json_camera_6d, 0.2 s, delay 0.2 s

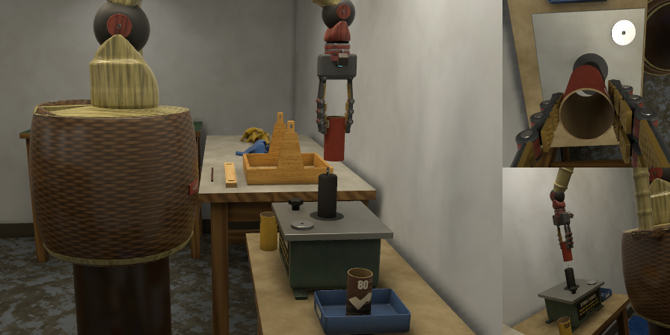R 216 -109 1306, 0 98 19, -100 1 -6, 51. Base. Camera 574, 0 -98 -20
{"arm": {"position": [0.216, -0.109, 1.306], "rotation": [0.063, 0.193, -0.979, -0.998, 0.012, -0.061], "gripper": 0.051}, "base": [0.000, 0.000, 0.000]}

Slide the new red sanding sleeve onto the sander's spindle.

{"arm": {"position": [0.204, -0.110, 1.320], "rotation": [0.063, 0.201, -0.978, -0.998, 0.007, -0.063], "gripper": 0.048}, "base": [0.000, 0.000, 0.000]}
